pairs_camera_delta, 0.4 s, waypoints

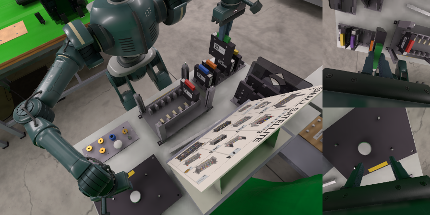R -143 290 610, 11 53 84, -93 34 -9, 62. L 242 -278 675, 12 52 84, -82 53 -22, 14. Base. Camera 763, -11 -53 -84

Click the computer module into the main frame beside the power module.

R: position x=+0 y=+0 z=+0 | L: position x=-120 y=+68 z=-46 rotation rx=-0.6 ry=-0.6 rz=-0.1 grip=-14
